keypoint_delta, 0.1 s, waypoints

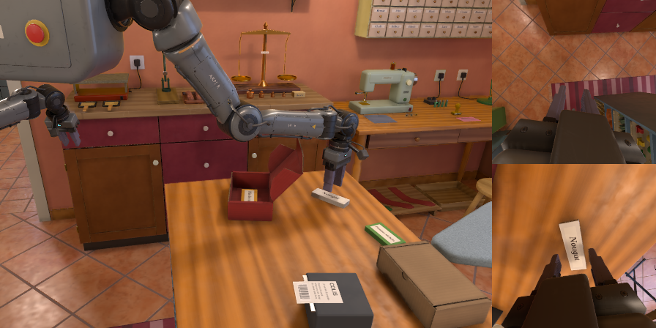R 295 566 1096, -5 100 -6, 65 7 75, 55. L -626 522 1308, 1 90 43, 100 0 -2, 32. Base. Camera 624, 1 42 91, 100 -2 0

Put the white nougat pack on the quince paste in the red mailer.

R498505500502501499502500499 L500499500 B499500500
